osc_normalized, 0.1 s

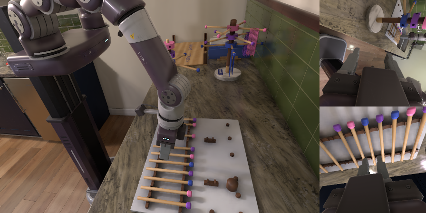R 455 -368 75, -19 1 -98, -6 -100 0, 23. L 258 265 203, 37 -67 -64, 12 -65 75, 66. Base. Camera 537 -739 508, -18 80 -57, 98 14 -11

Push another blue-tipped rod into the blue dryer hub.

[0.001, 0.001, -0.051, 0.000, 0.000, 0.000, 0.52, 0.000, 0.000, 0.000, 0.000, 0.000, 0.000, -0.40, 0.000, 0.000, 0.000]
